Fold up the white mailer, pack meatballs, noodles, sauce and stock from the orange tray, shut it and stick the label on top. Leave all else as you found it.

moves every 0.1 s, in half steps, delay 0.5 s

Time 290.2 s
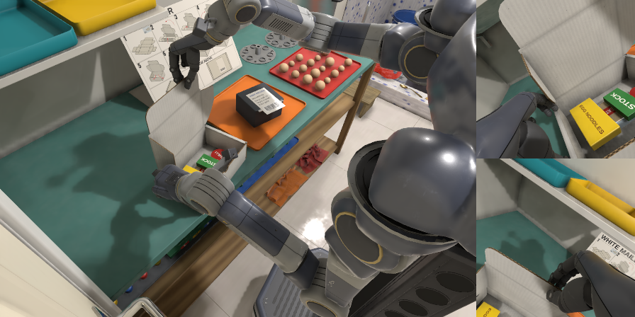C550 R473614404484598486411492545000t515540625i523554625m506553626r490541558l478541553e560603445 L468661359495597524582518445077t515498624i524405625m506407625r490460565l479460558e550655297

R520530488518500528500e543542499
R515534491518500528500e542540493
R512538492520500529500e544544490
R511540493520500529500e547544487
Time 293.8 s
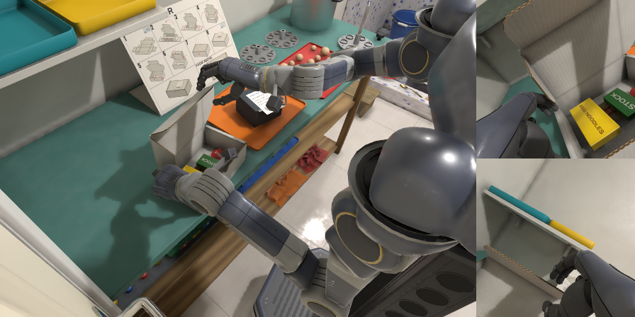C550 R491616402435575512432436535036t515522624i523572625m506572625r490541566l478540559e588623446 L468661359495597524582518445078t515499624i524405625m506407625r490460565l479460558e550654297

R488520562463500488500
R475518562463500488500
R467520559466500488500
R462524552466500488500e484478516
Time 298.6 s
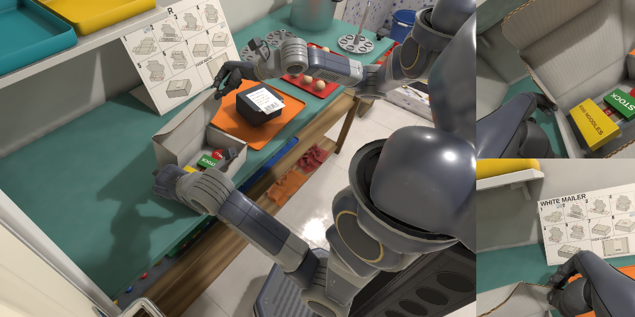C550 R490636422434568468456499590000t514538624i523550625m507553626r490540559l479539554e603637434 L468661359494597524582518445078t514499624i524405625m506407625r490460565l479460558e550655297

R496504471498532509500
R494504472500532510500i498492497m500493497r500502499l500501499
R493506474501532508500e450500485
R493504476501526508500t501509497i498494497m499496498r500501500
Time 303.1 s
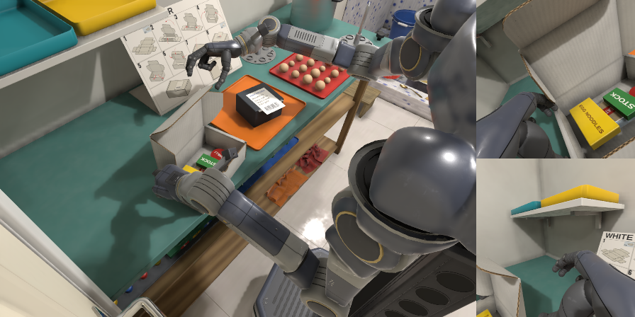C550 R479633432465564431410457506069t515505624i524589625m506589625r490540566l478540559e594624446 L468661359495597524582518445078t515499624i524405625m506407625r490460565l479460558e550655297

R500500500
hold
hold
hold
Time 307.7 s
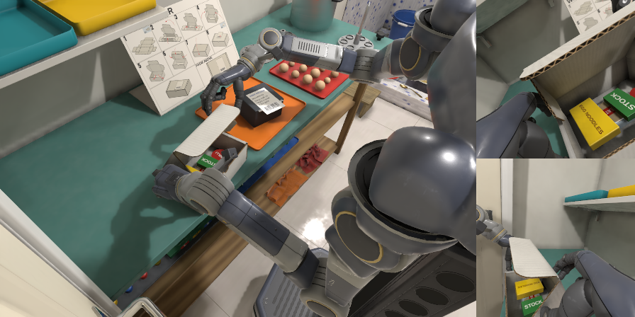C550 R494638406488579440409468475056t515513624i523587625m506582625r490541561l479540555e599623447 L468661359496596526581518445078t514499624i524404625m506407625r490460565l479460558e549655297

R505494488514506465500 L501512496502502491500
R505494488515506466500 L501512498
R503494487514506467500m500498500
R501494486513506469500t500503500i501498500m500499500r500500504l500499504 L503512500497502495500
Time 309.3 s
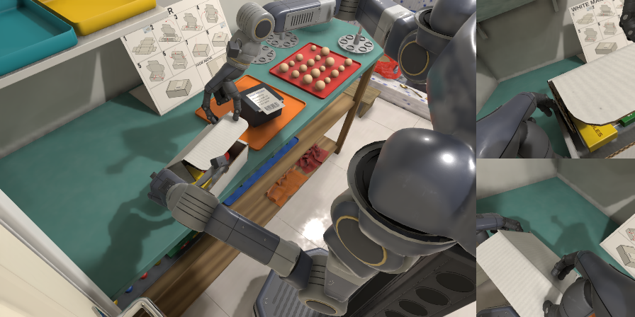C550 R496635397518589459409531526042t515522623i523579625m506580624r491540560l479540554e576583457 L468662359506593537581517444078t514499624i525404625m506407625r490460565l479460558e548655299

Rt500498501m500501501r500500503l500499503
Rt500498501i500501500l500499503
Rt500498500r500500502
R501502498500502500500r500500502
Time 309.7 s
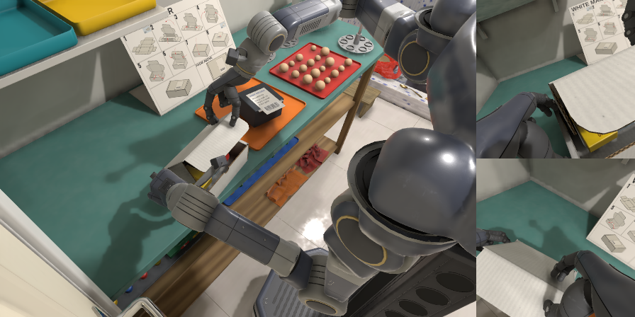C550 R495635395504591458415525546040t515523624i523577625m506578624r490541558l478541553e575581457 L468662359506593537581517444078t514499624i525404625m506407625r490460565l479460558e548655299

R504506498504508508500t500498500l500500501
R507508495507512516500t500497500i500499500m500499500r500500502l501499502
R508510494512508520500t500496500r500500502l501499503
R508512494518502522500t500498500i500498500m500498500r500500502l500500502
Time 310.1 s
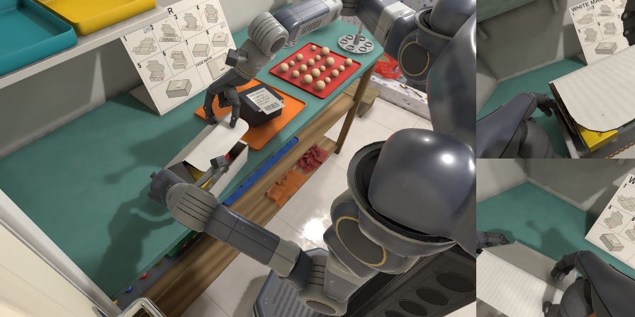C550 R495635394504591458415525547043t515520624i523579625m507579625r490541562l478540556e575580457 L468662359506593537581517444078t514499624i525404625m506407625r490460565l479460558e548655299

R506512492521500522500t500499500m500498500l500500501
R505512494522500523500t500501500i500498500m499500500r500499501
R505512497521500525500t500505500m500498500
R505512497518500525500t500508499i500497500m500497499r500500498l500500498e492520494
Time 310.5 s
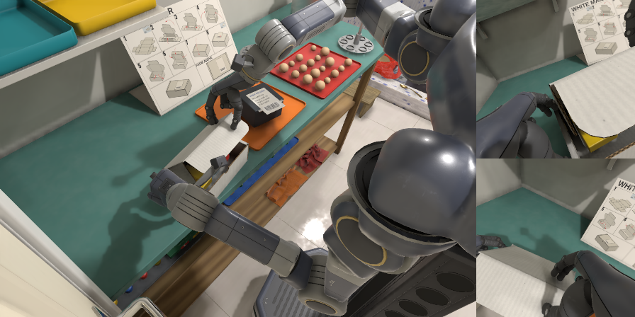C550 R496637394492593463416514553046t515517624i523578625m507579625r490541564l479539558e576581457 L468662359506593537581517444078t514499624i525404625m506407625r490460565l479460558e548655299

R504512495519502524500r500500497l501500497
R504514495521502525500r500500497
R504516495521502525500r500500497l500501498
R504516495522502523500r500501498
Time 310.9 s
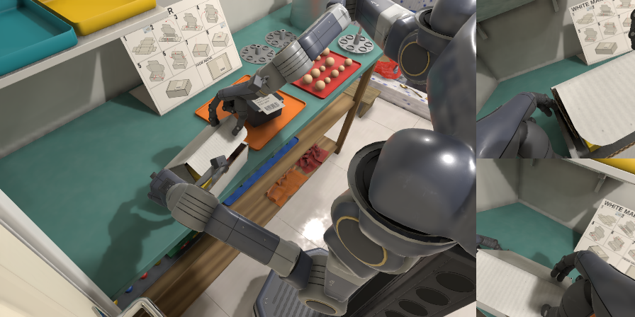C550 R496639393475594478416490553044t516517624i523576625m506577625r490540566l479539559e574585457 L468662359506593537581517444078t514499624i525404625m506407625r490460565l479460558e548655299

R504516495522502523500l500501499
R505518497522502523500e476530482
R505520497521504522500e471530479
R504522495522504521500e471534476
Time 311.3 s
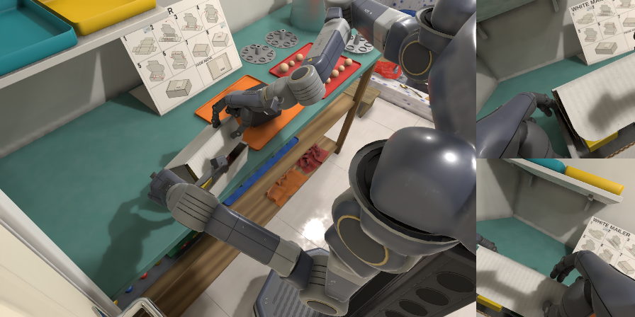C550 R497641393458590491420468551037t516523623i523574625m506575624r490540562l479539556e572591455 L468662359506593537581517444078t514499624i525404625m506407625r490460565l479460558e548654299

R505524494523506519500
R508526494523508519500e480554468
R507526495519506515500e493552474
R507526495514504514500t500503500i500497499m500496500e499544479
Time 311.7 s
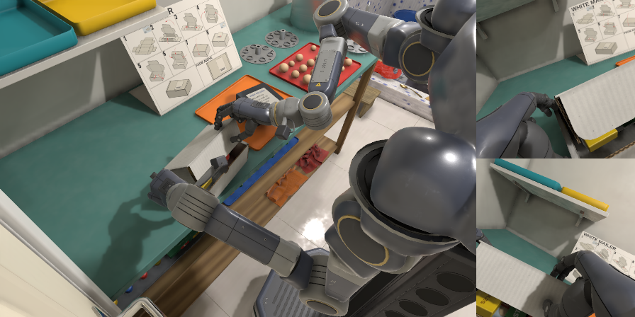C550 R498644392443582506429447545036t516523623i523574625m506575624r490541561l479540555e566598450 L468662359506593537581517444078t514499624i525404625m506407625r490460565l479460558e548655299

R508526496511502512500e506538484
R508524496506500508500i500497500e510530488
R504516498503500505500e508518494
Rt500504500
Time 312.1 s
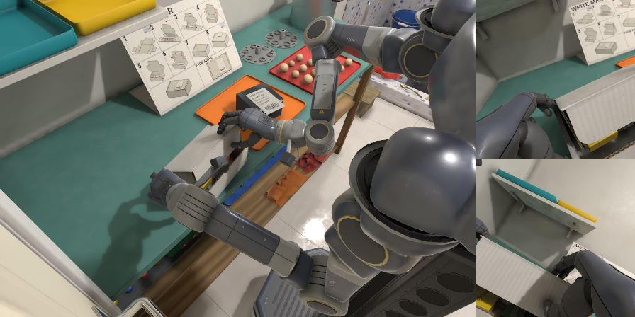C550 R499648391433571520439431539036t516524623i523574625m506575625r490541561l479540555e562608444 L468662359506593537581517444078t514499624i525404625m506407625r490460565l479460558e548654299

hold
hold
R500500497501506486500t500503500i500498500m500497500e511516496
R501498496500514472500t500501500i500499500m500499500e522536489
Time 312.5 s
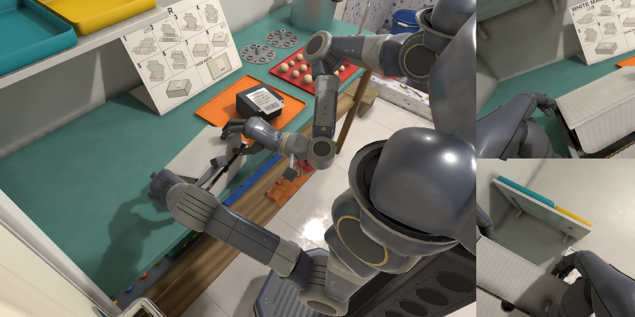C550 R501652390428565524444425536036t516523624i523574625m506575625r490541561l479540555e564615442 L468662359506593537581517444078t515499624i525404625m506407625r490460565l479460558e548654299

R502498494500516469500t500499500i500501500m500501500e521546481
R502498494498514467500t500499500i500501500e518546476
R504500495493508468500
R505502497487504469500 L501508498l500500501
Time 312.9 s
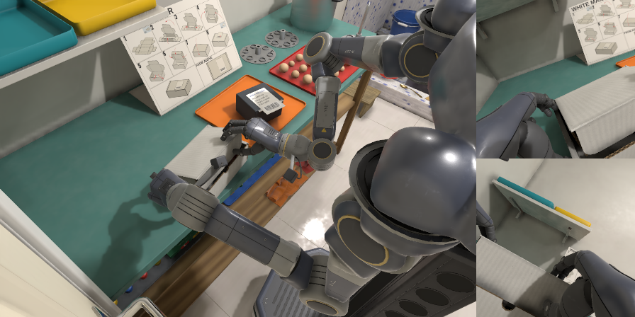C550 R501652390431568525442427536036t516523624i523574626m506575625r490541561l479540555e565616441 L468662359506593537581517444078t515499624i525404625m506407625r490460565l479460558e548654299

R504506498483502470500 L499494494t500501500i499502501m500499500
R504510498482500472500i500497500m500497499 L498480490t500496500i499507501m500504500r500500501
R505514497485498474500 L496466486496506505500t500488500i499513500m500512500
R508518494487498479500m500497499 L500462482497512510500i500511500m500512500
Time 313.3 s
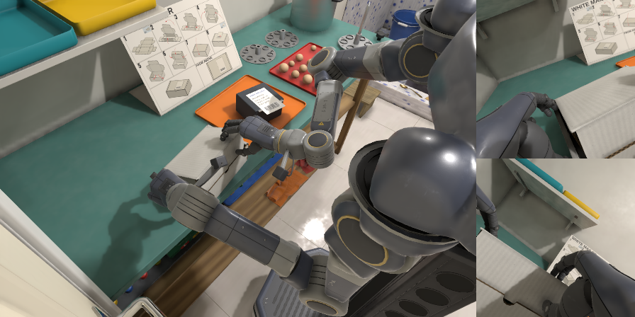C550 R502652389452582529430443544041t516522624i524578626m507579626r490541561l479540555e569625437 L468662359506593537581517444078t515499624i525404625m506407625r490460565l479460558e548654299

R509522495488500483500 L503462477494520516500t500489500i500511500m500512500
R507522495492500488500i499498499 L505464475493526521500t500490500i500512500m500512500
R504520498495500493500 L505466475495526522500t500491500i500512500m500512500
R503516500497500495500 L505468478495524522500t500491500i500513500m500512500
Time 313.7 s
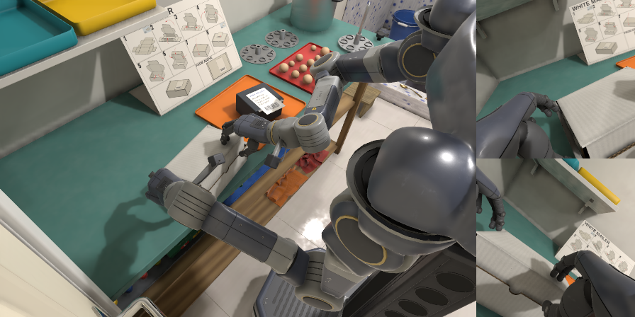C550 R503654388470594519421465550040t516522624i524576626m507578625r490541561l479540555e571627437 L467658357507594535580516442067t515494625i524412626m506412625r490460566l478460559e546654302

R503514500 L503480487497516513500t500490500i500513500m500512500
R503510500m499498500 Lt500490500i500509500m500507500
R503506500 L501500498t500490500i500506500m500505500
Lt500497499i500503499m500502499
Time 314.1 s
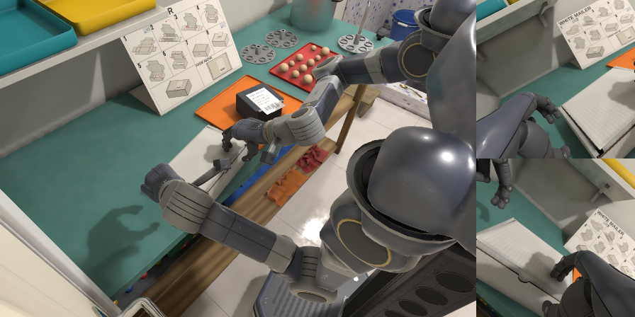C550 R505659387480597513418476551039t516522624i523575625m507576625r490541561l479540555e573628436 L467650352499595530566524428038t515481625i524427626m506428625r490460566l478460559e543654304

Ri501500501m500499501 Lt501494498i499506499m500506499r500499498l501500499
Lt500499500i500502500m500501500r500499500l501501500
Rm500500501 Lt500495499i500502499m500501499r500500499
Lt500500501i500498500m500498501r500500501l500500501
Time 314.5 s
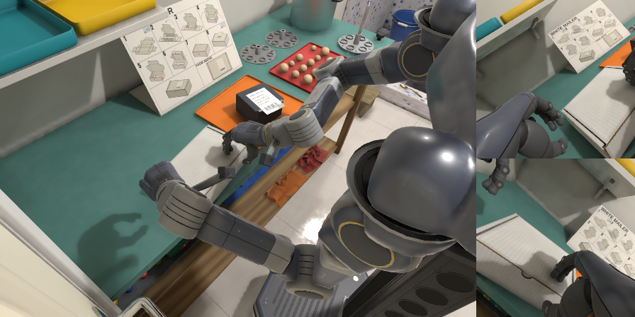C550 R505661387481597512417478552039t516522624i523575625m506575625r490541561l479540555e574629436 L467648350495596529559526424014t515469625i524440626m506439625r490460566l478460559e542654305

Lm500499501
R500502500 L502498501i500498501
Ri500501499m500501500
hold
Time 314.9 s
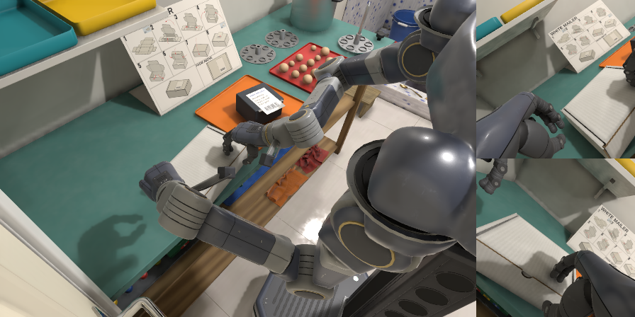C550 R505661387481597512417478552039t516522624i524575626m506575625r490541561l479540555e574629436 L467648350495596529559526424006t515464624i524444625m506442624r490460565l479461559e542654305

L503500500
Ri500500501
R502492501t500497500i500502501m501505501
R502478504m501506501e492490506
R507464514t500496500m500502500r500500502l500500501e497484513
R515458526t500496500m500499500l500499502e513484521
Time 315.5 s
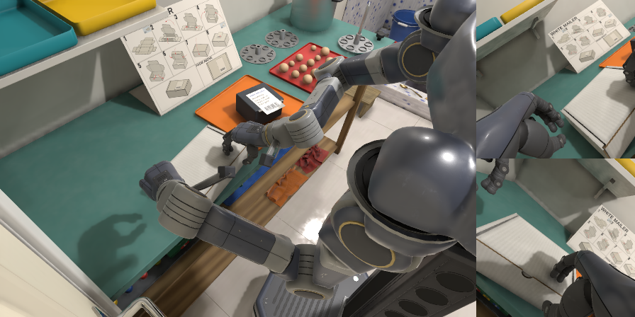C550 R505661387481597512417478552039t516522624i524576625m506575625r490541561l479540555e574629436 L467647350495596529559526424009t515465624i523441626m506441625r490459566l479461560e542654305

R521458538r500499503l500499503e527482527
R524458543m500499500r500499503e534480531
R519468534r500500502e528482523
R510486516r500500502l501500501
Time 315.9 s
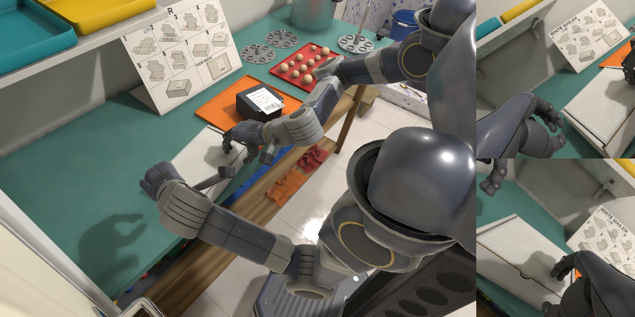C550 R505658388481597512417478552045t516519624i524578626m507580626r490541561l479540555e573627437 L467648350495596529559526424009t515465624i523441626m506441625r490459566l479461560e542654305

Rt499499500
hold
hold
hold
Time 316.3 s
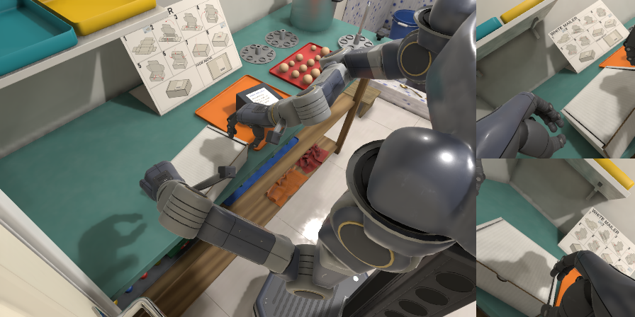C550 R509649396481597512417478552047t516516624i524578626m507579626r490540565l478539558e579623443 L468647350495596529559526424009t515465624i523441626m506441625r490459566l479461560e542654305

hold
Rt500497501i499505501m499495498
Rt500489501i497514501m498479487
Rt500480500i495521499m499468468
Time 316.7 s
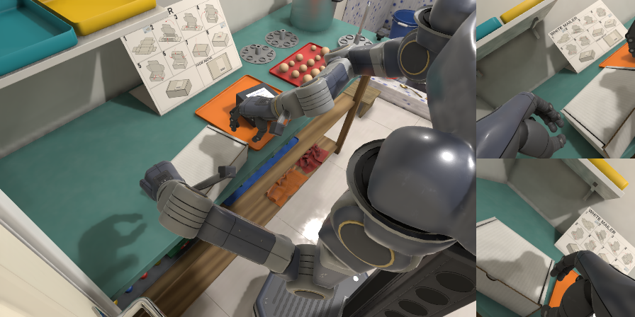C550 R510648398481597512417478552048t515515624i524578626m507579626r490540566l479539559e580623444 L467648350495596529559526424009t515465624i523441626m506441625r490459566l479461560e542654305

Rt501479499i495518498m500474459
Rt500484498i494513497m501487469
Rm501499484
Rt500497499i498503499m501500492
hold
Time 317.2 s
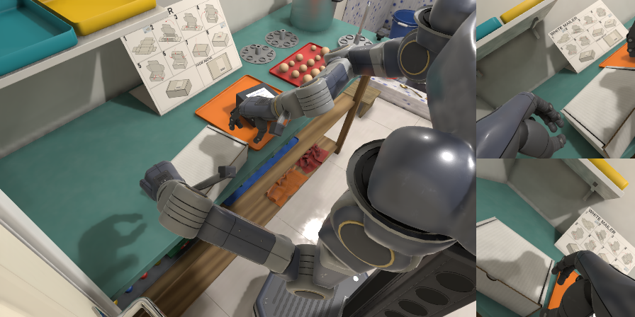C550 R510648398481597512417478552055t515504625i521592627m505556610r490540566l479539559e580623444 L467648350495596529559526424009t515465624i523441626m506441625r490459566l479461560e542654305

R500498503500500497500t500507501i500496501
R501496521495494488500t500516501i500489501
R500492544488488477500t500515501i500488501
R500488560483484473500t500512500i500487500
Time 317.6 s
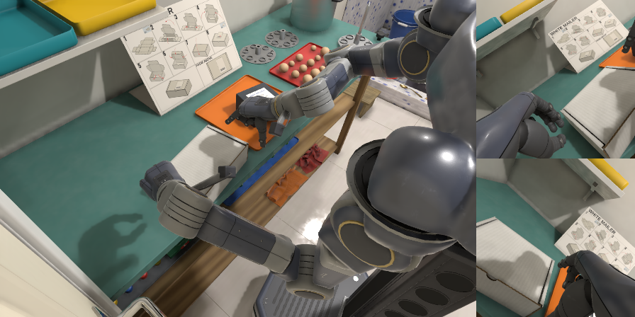C550 R510648398481597512417478552071t515489623i515605624m506545577r490540566l479539559e580623444 L467648350495596529559526424009t515465624i523441626m506441625r490459566l479461560e542654305

R502486569483480476500t500513500i500487500
R504482581486476486500t500514500i500487500
R506482588488472495500t500513500i500487500e582472520
R508482587492474509500t500510500i500488500
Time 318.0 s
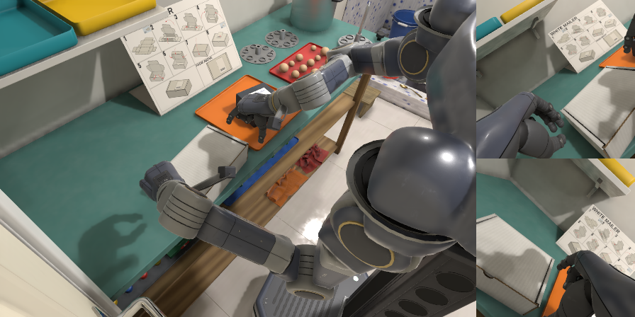C550 R510647402490599507413488549052t515502624i515595625m506544575r490540566l479539559e584621447 L467648350495596529559526424009t515465624i523441626m506441625r490459566l479461560e542654305

R511484581499478523500t500508500i500488500
R512488567503480531500t500499500i500498500
R511490553505484532500t501505499i501493499m500500498r500500498l500500499
R510492544506488534500t500500499i500499500m499500500r499500500l500500501
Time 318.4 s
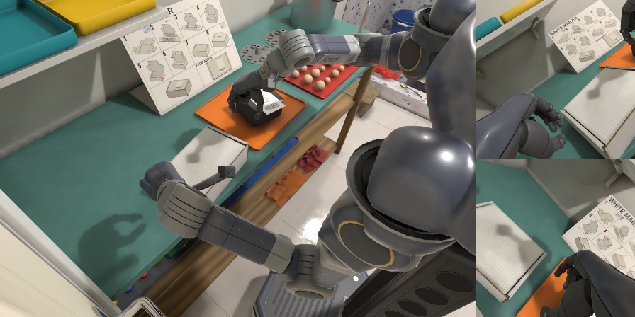C550 R510644420503600496406504533028t515518625i515578625m506544575r490540566l479539559e599614453 L467648350496596529559526424009t515465624i523441626m506441625r490459566l479461560e542654305

R508494540505490535500t500506499i500494499m500500499r500500499l500499500e562526456
R508496535505490535500t499501501i499500501m500500501r500500501l500500501
R507496532508492535500t500502500i500498500
R509494530508492535500t501508498i501492498m500500498r500500498l500501498
